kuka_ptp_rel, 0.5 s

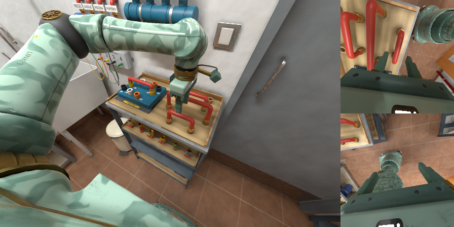R joints 147 49 -90 117 -94 134 -155, 319 -200 352, 0 0 -100, 0 -100 0, 110. L joints 116 33 -98 107 137 -105 12, 456 120 150, 0 0 -100, -100 8 0, 48. Torso joints 292. Camera 156 32 446, 61 28 -74, 42 -91 0

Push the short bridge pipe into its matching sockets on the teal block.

L: PTP_REL {A1 -4.81, A2 0.39, A3 -0.86, A4 1.53, A5 -6.41, A6 3.13, A7 -0.16}
L: GRIP(39.8)
